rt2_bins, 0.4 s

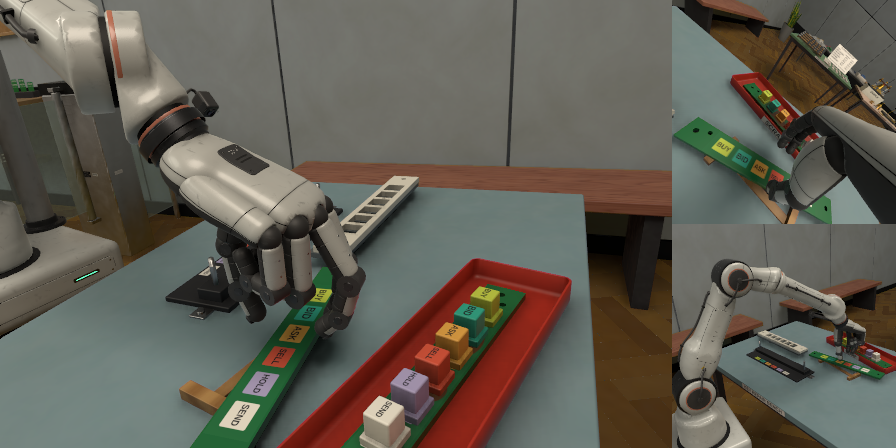R 734 61 918, 2 0 -100, 96 27 1, 62, tips 21 25 176, 34 108 178, 9 108 178, -14 57 94, -30 56 85. Base. Camera 1041 -253 1182, -56 74 -37, 82 57 -9

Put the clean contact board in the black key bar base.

0 123 126 114 128 128 131 139 128 128 128 128 128 128 128 128 128 128 128 128 128 128 128 128 128 128
